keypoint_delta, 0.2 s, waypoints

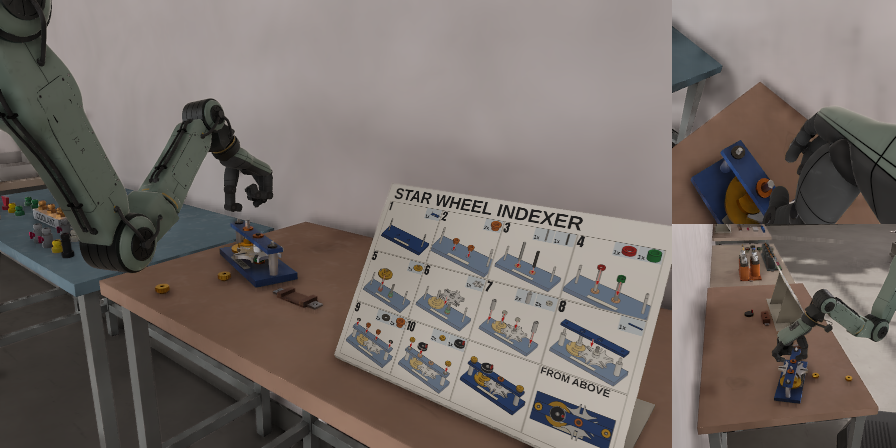R -214 312 1241, 0 100 0, 65 0 76, 22, tips 22 28 129, 23 85 130, 8 53 89, -13 48 79. Base. Camera 442, 0 27 96, 100 1 0

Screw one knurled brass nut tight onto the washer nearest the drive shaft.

R500500500490500489510500511t500487515i497516516m500500500r500500500 B500500500
